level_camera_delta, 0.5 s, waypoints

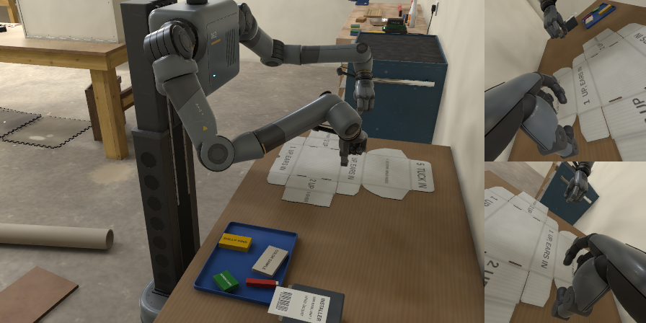R 320 616 1171, 8 99 11, 53 -13 84, 23, tips 17 19 108, 26 73 109, 6 44 75, -13 40 67. L 440 619 1535, -1 99 -13, 5 13 99, 23, tips 17 -19 108, 26 -73 109, 6 -44 75, -13 -40 67. Base. Camera 741, -1 47 88, 100 2 0

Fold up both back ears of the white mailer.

R503592493500500500499t500500500i500500500m500500499r500500500 L501591493501500500500t500500500i500500501m500500500r500500500 B500500500
